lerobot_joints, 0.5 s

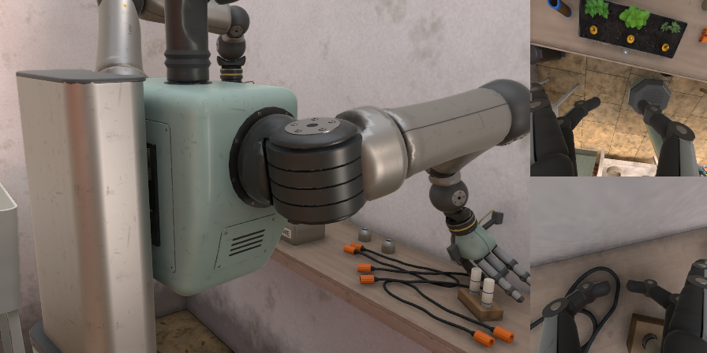R joints 101 14 -126 77 -63 -12 -100, 698 -190 839, 40 -28 -87, -31 -94 15, 20, tips 0 -20 129, 23 101 131, 0 18 131, -23 101 131. L joints -20 138 17 96 -72 42 -151, 493 452 1103, 0 0 -100, 0 -100 0, 54, tips 0 37 145, 23 -101 130, 0 -34 146, -23 -101 130. Torso joints 685. Base. Camera -375 -638 1349, 65 72 -25, 74 -67 1
{"right_j1.pos": 100.8, "right_j2.pos": 14.2, "right_j3.pos": -126.4, "right_j4.pos": 76.8, "right_j5.pos": -63.2, "right_j6.pos": -11.6, "right_j7.pos": -99.7, "right_grip.pos": 16, "right_thumb_x.pos": 0.0, "right_thumb_y.pos": -19.6, "right_thumb_z.pos": 129.1, "right_index_x.pos": 23.0, "right_index_y.pos": 101.0, "right_index_z.pos": 130.7, "right_middle_x.pos": 0.0, "right_middle_y.pos": 17.8, "right_middle_z.pos": 130.5, "right_ring_x.pos": -23.0, "right_ring_y.pos": 101.0, "right_ring_z.pos": 130.7, "left_j1.pos": -20.4, "left_j2.pos": 137.7, "left_j3.pos": 16.8, "left_j4.pos": 95.7, "left_j5.pos": -72.5, "left_j6.pos": 42.4, "left_j7.pos": -151.3, "left_grip.pos": 43, "left_thumb_x.pos": 0.0, "left_thumb_y.pos": 37.1, "left_thumb_z.pos": 144.9, "left_index_x.pos": 23.0, "left_index_y.pos": -101.3, "left_index_z.pos": 130.4, "left_middle_x.pos": 0.0, "left_middle_y.pos": -34.4, "left_middle_z.pos": 146.4, "left_ring_x.pos": -23.0, "left_ring_y.pos": -101.3, "left_ring_z.pos": 130.4, "t1.pos": 685.4, "forward.pos": 0.0, "left.pos": 0.0, "turn_left.pos": 0.0}

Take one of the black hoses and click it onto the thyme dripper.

{"right_j1.pos": 96.7, "right_j2.pos": 15.0, "right_j3.pos": -124.0, "right_j4.pos": 74.5, "right_j5.pos": -62.6, "right_j6.pos": -15.0, "right_j7.pos": -102.5, "right_grip.pos": 16, "right_thumb_x.pos": 0.0, "right_thumb_y.pos": -19.5, "right_thumb_z.pos": 129.2, "right_index_x.pos": 23.0, "right_index_y.pos": 103.4, "right_index_z.pos": 128.4, "right_middle_x.pos": 0.0, "right_middle_y.pos": 18.4, "right_middle_z.pos": 130.6, "right_ring_x.pos": -23.0, "right_ring_y.pos": 103.3, "right_ring_z.pos": 128.4, "left_j1.pos": -20.7, "left_j2.pos": 137.8, "left_j3.pos": 16.9, "left_j4.pos": 95.6, "left_j5.pos": -72.4, "left_j6.pos": 42.4, "left_j7.pos": -151.2, "left_grip.pos": 43, "left_thumb_x.pos": 0.0, "left_thumb_y.pos": 37.0, "left_thumb_z.pos": 145.1, "left_index_x.pos": 23.0, "left_index_y.pos": -103.1, "left_index_z.pos": 128.7, "left_middle_x.pos": 0.0, "left_middle_y.pos": -34.6, "left_middle_z.pos": 146.7, "left_ring_x.pos": -23.0, "left_ring_y.pos": -103.1, "left_ring_z.pos": 128.7, "t1.pos": 686.1, "forward.pos": 0.0, "left.pos": -0.1, "turn_left.pos": 0.0}
